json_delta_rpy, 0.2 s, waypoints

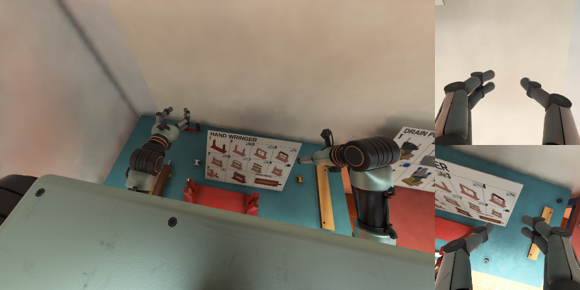R 418 -269 327, 35 6 -94, 34 -94 7, 46, tips 0 -32 146, 12 31 147, -12 31 147. L 486 244 395, 98 -2 -20, 4 100 6, 43, tips 0 31 145, 12 -29 146, -12 -30 147. Base. Camera 122 20 859, 47 9 -88, 19 -98 0

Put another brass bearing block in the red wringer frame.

{"right": {"position": {"x": -3.2, "y": -4.7, "z": 0.1}, "thumb": {"thumb_x": 0.0, "thumb_y": -0.2, "thumb_z": 0.1}, "index": {"index_x": 0.0, "index_y": 0.3, "index_z": 0.1}, "middle": {"middle_x": 0.0, "middle_y": 0.3, "middle_z": 0.0}}, "left": {"position": {"x": -3.5, "y": -5.0, "z": 2.5}, "rotation": {"roll": 0.2, "pitch": -0.1, "yaw": 0.4}, "thumb": {"thumb_x": 0.0, "thumb_y": -0.7, "thumb_z": 0.0}, "index": {"index_x": 0.0, "index_y": 0.2, "index_z": 0.0}, "middle": {"middle_x": 0.0, "middle_y": -0.1, "middle_z": -0.1}}}
